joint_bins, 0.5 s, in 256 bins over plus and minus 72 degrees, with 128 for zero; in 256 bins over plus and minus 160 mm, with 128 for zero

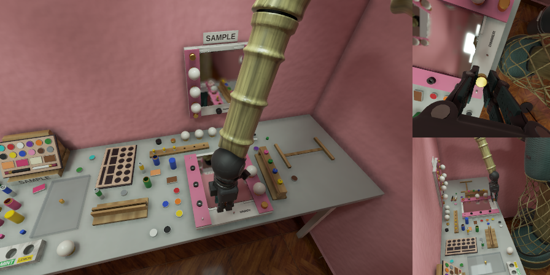R joints 116 4 24 127 72 25 -136, 489 -58 918, -1 -1 -100, -96 28 0, 21. Torso joints 845. Camera 255 126 1541, 62 -32 -72, -46 -89 0

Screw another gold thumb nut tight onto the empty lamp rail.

125 110 129 116 139 120 103 1 128
